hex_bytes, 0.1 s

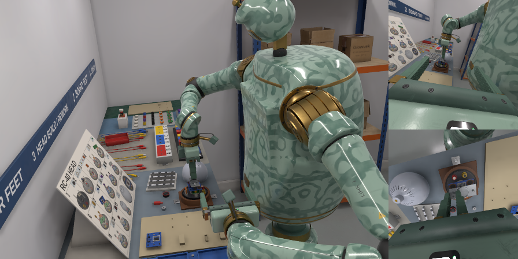R -47 624 1119, 1 100 0, 14 0 -99, 14. L 47 510 790, -13 1 99, 99 0 13, 110. Base. Camera 718, -3 37 93, 100 7 0

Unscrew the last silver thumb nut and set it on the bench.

7FC7F98008077FE53CE97800800800800800800000800800800
